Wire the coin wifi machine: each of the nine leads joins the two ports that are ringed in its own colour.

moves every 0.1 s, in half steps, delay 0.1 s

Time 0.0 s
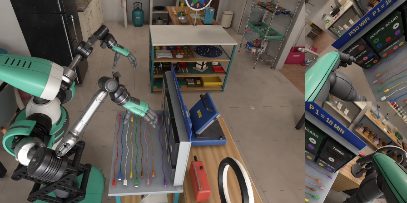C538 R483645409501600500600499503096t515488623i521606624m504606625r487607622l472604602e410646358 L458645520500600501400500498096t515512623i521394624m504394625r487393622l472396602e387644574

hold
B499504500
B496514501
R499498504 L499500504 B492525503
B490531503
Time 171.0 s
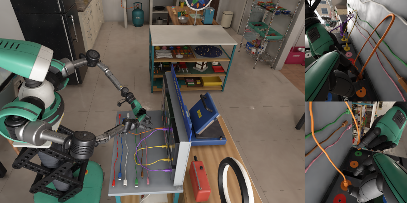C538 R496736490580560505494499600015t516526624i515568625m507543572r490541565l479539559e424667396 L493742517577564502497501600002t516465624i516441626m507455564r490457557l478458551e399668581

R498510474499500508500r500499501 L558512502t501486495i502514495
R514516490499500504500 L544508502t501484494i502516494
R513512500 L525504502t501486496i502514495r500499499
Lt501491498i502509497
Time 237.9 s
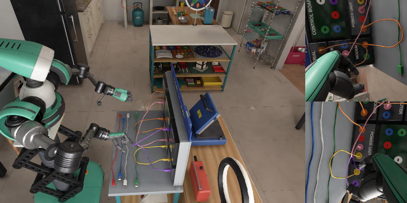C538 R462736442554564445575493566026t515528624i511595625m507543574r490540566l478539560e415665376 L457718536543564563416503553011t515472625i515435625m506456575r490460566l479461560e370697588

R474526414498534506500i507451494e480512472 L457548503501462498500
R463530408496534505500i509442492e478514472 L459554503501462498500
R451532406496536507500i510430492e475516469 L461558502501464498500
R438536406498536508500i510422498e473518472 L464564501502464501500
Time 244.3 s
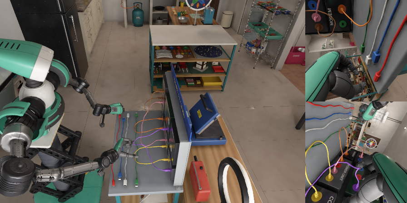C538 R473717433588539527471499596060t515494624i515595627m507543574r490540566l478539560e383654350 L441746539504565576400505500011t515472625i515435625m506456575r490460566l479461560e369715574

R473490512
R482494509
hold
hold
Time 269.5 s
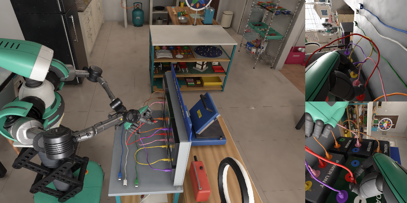C538 R498699468576564504495500600003t514534624i516558626m506545564r490542557l479541552e415643380 L473737484576565501497501600016t516475625i515431626m507457573r490460565l479461559e392690580

R505524537 L478488592
R507526530 L510494598503500499500
R513526523498498499500 L532500588
R520520515 L560508562500500500500
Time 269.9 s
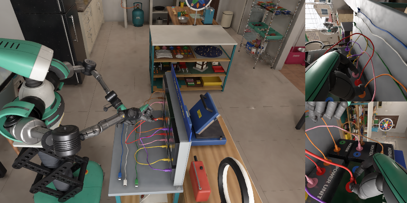C538 R500705476576564504495500600003t514534624i516558626m506545564r490542557l479541552e419647386 L470735502576565502497500600016t516475625i515431626m506457574r490460566l479461560e383681590

R524514510500500500500 L584516534
R525512506 L589518512
R524508504 L578516505501498498500
R521504500e507512511 L562512503t499500500
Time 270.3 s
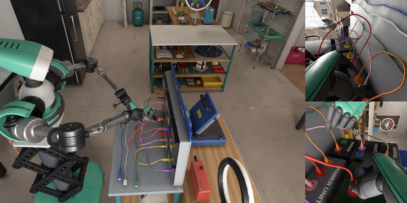C538 R505708478576565504495500600003t514534624i516558626m506545564r490542557l479541552e421648391 L486738508576565502497500600016t516475625i515431626m506457574r490460566l479461560e393677584

R515502501e504516506 L545508504e540478473
R509502499e503512503 L528504503e526478483
hold
R500500500
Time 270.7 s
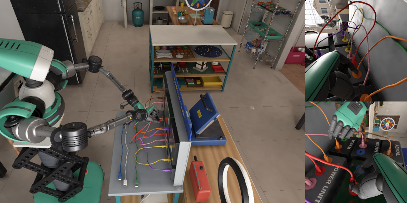C538 R508709478576564504495500600003t514534624i516558626m506545564r490542557l479541552e422650392 L495740509577564503496500600016t515475624i515431626m506457574r490460566l479461560e399674580

hold
hold
hold
R506500500499504502500
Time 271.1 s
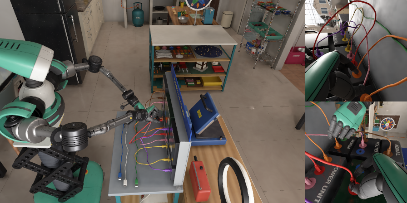C538 R508709478576564504495500600003t514534624i516558626m506545564r490542557l479541552e422650392 L495740509577564503496500600016t515475624i515431626m506457574r490460566l479461560e398674581

R512500502499508502500
R514498502500508500500
R512498502
R511498499
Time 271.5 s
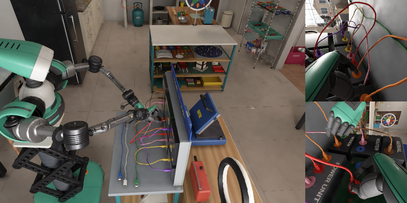C538 R510708478576565500499500600003t514534624i516558626m506545564r490542557l479541552e422650394 L495740509577564503496500600016t515475624i515431626m506457574r490460566l479461560e398674581

R509500499
R508500501
R508500501
R508498501
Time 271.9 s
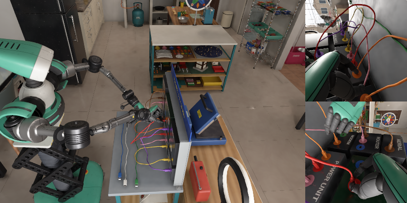C538 R512709478576565501499500600003t515534624i516558626m506545564r490542557l479541552e423651395 L495740509577564503496500600016t515475624i515431626m506457574r490460566l479461560e398674581

R508498501
R506498500t501510497i501491497
Rt501512497i501489497r500501499l500501499
Rt500513496i501488496m500500499
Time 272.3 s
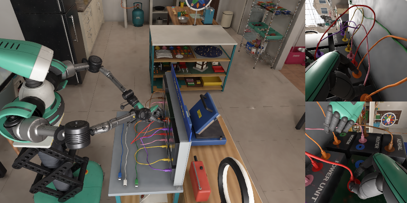C538 R513708479576565501499500600003t515534624i516558626m506545564r490542557l478541552e423651396 L494740509577564503496500600016t515475624i515431626m506457574r490460566l479461560e398674581

Rt501515495i502486495
Rt501516495i503484494
R506500496t501521492i504478491
R508498494t503530487i506470485
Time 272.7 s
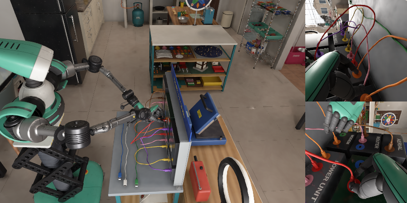C538 R513708479576565501499500600002t515535624i517558626m507545563r490543556l478542551e423651396 L494740509577564503496500600016t515475624i515431626m506457574r490460566l479461560e398674581

R511498493t502530486i505469484
R513500492500500500500t503530486
R515500492
R518500491
